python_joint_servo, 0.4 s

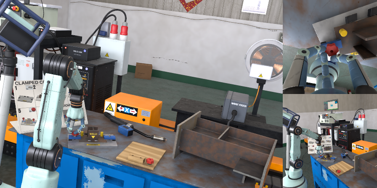R joints -15 -8 122 -3 56 118, 311 87 959, 0 1 -100, -19 -98 -1, 20, tips 0 -21 145, -8 15 134, -9 -12 135. Torso joints 155. Base. Camera -983 -718 1624, 91 32 -26, 36 -92 13
arm.servo_j([-0.269, -0.147, 2.126, -0.050, 0.977, 2.053])
arm.gripper.move(0.020)
arm.move_thumb(0.000, -0.021, 0.145)
arm.move_index(-0.008, 0.015, 0.134)
arm.move_middle(-0.009, -0.012, 0.135)
torso.move(0.155)
base.move(0.000, 0.000, 0.000)

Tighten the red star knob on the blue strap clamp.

arm.servo_j([-0.264, -0.145, 2.124, -0.055, 0.967, 2.050])
arm.gripper.move(0.049)
arm.move_thumb(0.000, -0.062, 0.148)
arm.move_index(0.020, 0.011, 0.144)
arm.move_middle(-0.019, 0.012, 0.144)
base.move(0.000, 0.000, -0.001)
